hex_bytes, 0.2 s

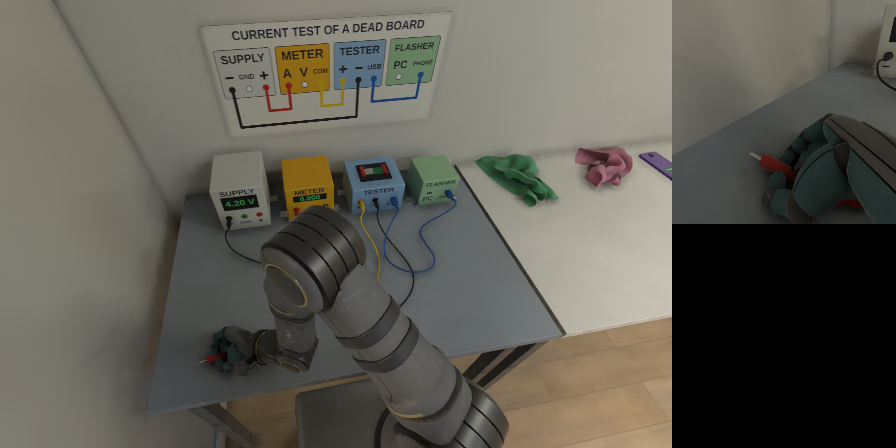R -252 700 235, -67 65 -37, -48 0 88, 2, tips 15 27 90, 16 47 91, 5 37 60. Base. Camera 699, 0 75 66, 100 0 0

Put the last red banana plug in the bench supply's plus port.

800800800800800800FFF80C85A7C88197BA7CB8008027EA800800800
